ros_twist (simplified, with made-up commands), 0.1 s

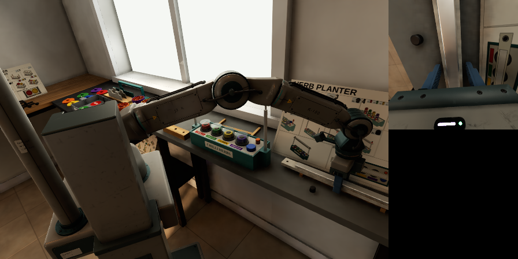R -167 -659 23, 0 -1 -100, 46 -89 1, 51. Base. Camera -617 -125 624, 85 -17 -50, -27 -95 -14

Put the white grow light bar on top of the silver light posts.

twist: {linear: {x: -0.001, y: 0.000, z: -0.004}, angular: {x: 0.00, y: 0.00, z: 0.00}}
gripper: {position: 0.025}
cmd_vel: {linear: {x: 0.000, y: 0.000}, angular: {z: 0.00}}
